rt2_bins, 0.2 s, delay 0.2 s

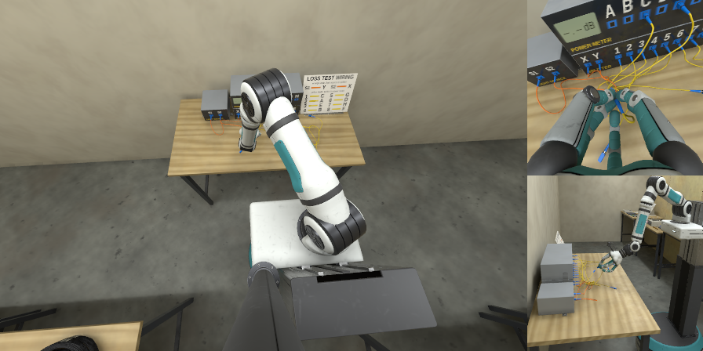R 690 207 134, 84 -6 -54, -52 -37 -77, 29, tips 0 -11 146, 11 1 148, 17 22 141, -17 22 141, -7 2 146. Base. Camera 3 184 950, 41 -3 -91, -8 -100 0

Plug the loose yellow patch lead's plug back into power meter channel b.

0 138 123 129 113 121 131 232 128 128 128 128 128 128 128 128 128 128 128 128 128 128 128 128 128 128
